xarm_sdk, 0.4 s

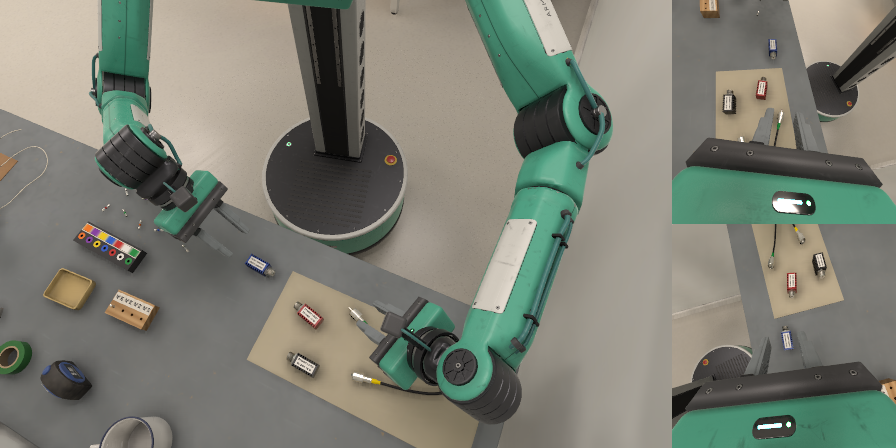R 572 -1 138, 18 54 -82, 95 -30 1, 40. L 655 265 140, -34 -62 -71, -87 48 0, 30. Base. Camera 769 273 766, -38 -15 -91, -22 97 -7
right.set_servo_cartesian([572.1, -0.8, 137.5, 179.2, -35.0, 72.8])
right.set_gripper_position(310)
left.set_servo_cartesian([654.9, 264.9, 139.6, 180.0, -45.0, -118.9])
left.set_gripper_position(232)
base.move(0.0, 0.0, 0.0)

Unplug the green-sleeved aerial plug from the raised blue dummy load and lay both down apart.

right.set_servo_cartesian([571.9, -0.6, 146.6, 179.4, -35.0, 72.8])
left.set_servo_cartesian([658.5, 270.4, 147.3, 179.8, -45.1, -118.9])
